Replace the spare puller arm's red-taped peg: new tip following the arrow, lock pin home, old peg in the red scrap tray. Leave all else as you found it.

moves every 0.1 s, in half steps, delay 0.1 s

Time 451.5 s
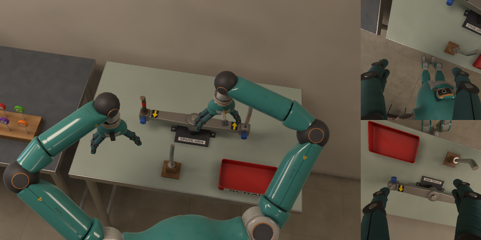C558 R544799437499600501401500485126t500425646i512574647m488574647e608755402 L458792411500600501599500515126t500575645i512426647m488426647e402753364

hold
R501492498e501510510 L501492498e497506510
R500474496502500501500e503518523 L499474497502500501500e492512521
R499456497e501514526 L499456497e494504525
R499444497503500499500e493504524 L500444496503500499500e498494522
R500440496e487496518 L500440496503500499500e503488518
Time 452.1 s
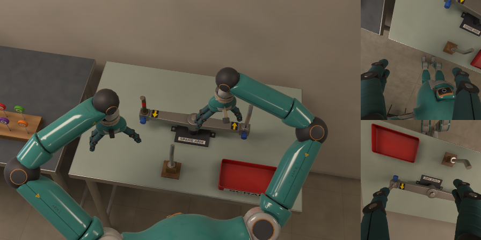C558 R544790436499600503401500485126t500425646i512574647m488574647e608757406 L459782410500600502599499514126t500575645i512426647m488426647e402754369

R501450498500500500500e486490508 L498450496e507482511
R499462502e486490503 L497460501e508482507
R498476503e485498502 L499474506e510490506
R499498506496498500500e486506501 L498496511496498500500e509502508
R498508508e490508501 L499508509e506508506
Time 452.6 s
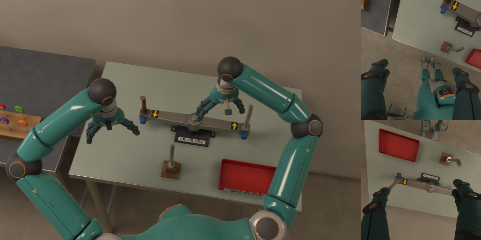C558 R544780437499600502401499485126t500425646i512574647m488574647e604756407 L458773410500600502599500515126t500575645i512426647m488426647e404750371

R499510506498500499500
hold
hold
hold
R499496497500500500500 B500501500
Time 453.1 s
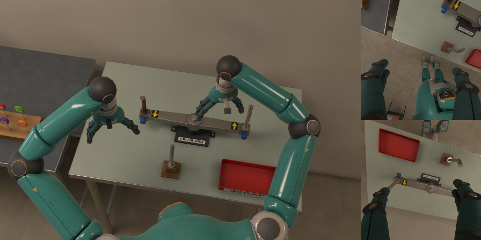C558 R544782437500600501401500485126t500425646i512574647m488574647e603757408 L458774411500600501599500515126t500575645i512426647m488426647e404751372

B501505499
B503511498
B504516496
B505521495
B506526494
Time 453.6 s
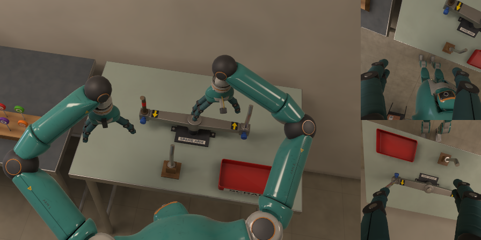C558 R539782438500600501401500486126t500425646i512574647m488574647e597757407 L453774412500600501599500514126t500575645i512426647m488426647e398751373

B507530494
B508532494
L497500501 B509534493
R500500500 B509536492
B509536492
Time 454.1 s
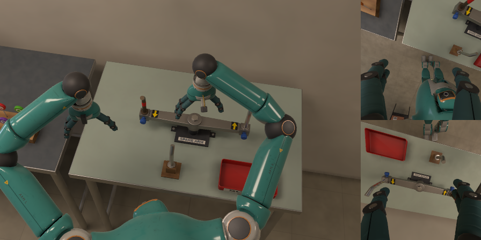C558 R524782439500600501401500488126t500425646i512574647m488574647e582757407 L437774416500600501599500511126t500575645i512426647m488426647e381751378

B509536492
B508534493
B508532493
B507529494
B506525494
